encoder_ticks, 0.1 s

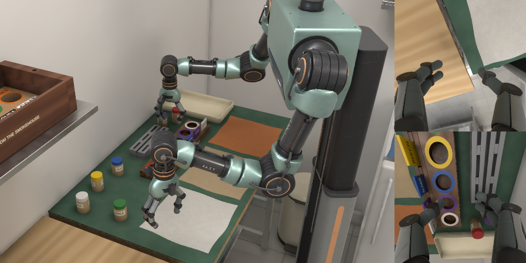R joints 5 30 87 30 -93 26, 442 -423 111, -1 0 -100, 89 -46 -1, 57, tips 0 -38 145, 12 37 147, -12 37 146. L joints 8 -3 105 -3 -113 37, 449 224 179, 0 0 -100, -80 -61 0, 66, tips 0 42 146, 12 -41 146, -12 -41 146. Torso joints 901. Base. Camera 410 1232 1106, -4 -84 -54, -100 4 2
2108,2390,3039,2388,988,2344,57,0,-38,145,12,37,147,-12,37,146,2139,2018,3245,2016,764,2464,66,0,42,146,12,-41,146,-12,-41,146,901,0,0,2048

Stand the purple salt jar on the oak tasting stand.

2148,2431,2954,2426,1026,2291,58,0,-38,145,12,37,147,-12,37,146,2139,2017,3245,2016,764,2464,66,0,43,146,12,-41,146,-12,-41,146,901,0,0,2048
